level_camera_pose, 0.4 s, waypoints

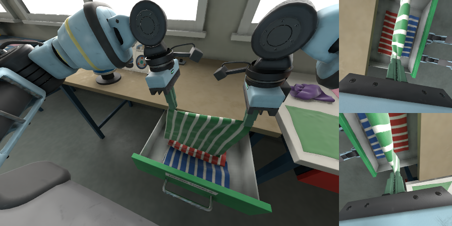R 219 237 206, 20 98 -7, 34 -1 94, 2. L 11 237 275, 24 97 -8, -34 0 -94, 2. Base. Head 20 45. Camera 1159, 0 71 71, 100 0 0
R555559302520598493534499594002 L503559319524597492466500406002 B500500500 E500500

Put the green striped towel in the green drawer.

R545585277520598493534500594003 L494585295524597491465500406003
